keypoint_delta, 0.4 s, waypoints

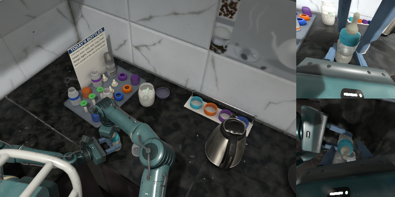R -172 904 544, 0 100 0, 29 0 96, 68. L -174 952 542, 78 25 57, 59 0 -81, 49. Base. Camera 998, -2 77 64, 100 2 0

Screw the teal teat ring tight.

R500450500499500495501500505 L500501501497501503505501493
